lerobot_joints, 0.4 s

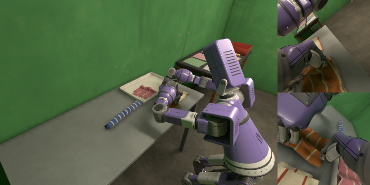R joints 95 37 -55 71 98 -84 -63, 574 -156 883, 0 0 -100, -1 100 0, 0, tips 16 35 124, 21 49 125, 4 48 126, -13 47 121. L joints 102 9 -78 91 80 -63 -13, 446 -162 884, 0 1 -100, 0 100 1, 1, tips 13 -36 125, 22 -51 126, 4 -53 125, -13 -48 122. Torso joints 375. Base. Camera 4 902 1702, 52 -65 -56, -76 -65 5
{"right_j1.pos": 95.0, "right_j2.pos": 36.9, "right_j3.pos": -55.0, "right_j4.pos": 71.2, "right_j5.pos": 97.7, "right_j6.pos": -83.8, "right_j7.pos": -63.3, "right_grip.pos": 0, "right_thumb_x.pos": 15.9, "right_thumb_y.pos": 34.6, "right_thumb_z.pos": 123.9, "right_index_x.pos": 21.2, "right_index_y.pos": 48.5, "right_index_z.pos": 125.1, "right_middle_x.pos": 4.0, "right_middle_y.pos": 47.9, "right_middle_z.pos": 125.7, "right_ring_x.pos": -12.7, "right_ring_y.pos": 47.3, "right_ring_z.pos": 121.4, "left_j1.pos": 102.2, "left_j2.pos": 9.3, "left_j3.pos": -77.9, "left_j4.pos": 90.8, "left_j5.pos": 79.8, "left_j6.pos": -63.1, "left_j7.pos": -13.0, "left_grip.pos": 1, "left_thumb_x.pos": 13.2, "left_thumb_y.pos": -36.1, "left_thumb_z.pos": 124.9, "left_index_x.pos": 21.6, "left_index_y.pos": -50.6, "left_index_z.pos": 125.6, "left_middle_x.pos": 4.4, "left_middle_y.pos": -53.3, "left_middle_z.pos": 124.9, "left_ring_x.pos": -12.9, "left_ring_y.pos": -47.9, "left_ring_z.pos": 122.0, "t1.pos": 374.5, "forward.pos": 0.0, "left.pos": 0.0, "turn_left.pos": 0.0}

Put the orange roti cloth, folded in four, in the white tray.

{"right_j1.pos": 93.4, "right_j2.pos": 36.8, "right_j3.pos": -55.0, "right_j4.pos": 70.5, "right_j5.pos": 97.1, "right_j6.pos": -82.7, "right_j7.pos": -64.9, "right_grip.pos": 0, "right_thumb_x.pos": 18.7, "right_thumb_y.pos": 66.2, "right_thumb_z.pos": 109.5, "right_index_x.pos": 19.0, "right_index_y.pos": 28.9, "right_index_z.pos": 114.8, "right_middle_x.pos": 4.9, "right_middle_y.pos": 37.4, "right_middle_z.pos": 119.8, "right_ring_x.pos": -12.6, "right_ring_y.pos": 47.6, "right_ring_z.pos": 121.7, "left_j1.pos": 100.3, "left_j2.pos": 9.2, "left_j3.pos": -78.5, "left_j4.pos": 90.0, "left_j5.pos": 78.6, "left_j6.pos": -61.3, "left_j7.pos": -14.1, "left_grip.pos": 0, "left_thumb_x.pos": 19.3, "left_thumb_y.pos": -71.2, "left_thumb_z.pos": 108.2, "left_index_x.pos": 19.3, "left_index_y.pos": -31.9, "left_index_z.pos": 116.3, "left_middle_x.pos": 4.8, "left_middle_y.pos": -44.8, "left_middle_z.pos": 120.8, "left_ring_x.pos": -12.5, "left_ring_y.pos": -48.0, "left_ring_z.pos": 121.6, "t1.pos": 374.5, "forward.pos": 0.0, "left.pos": 0.0, "turn_left.pos": 0.0}
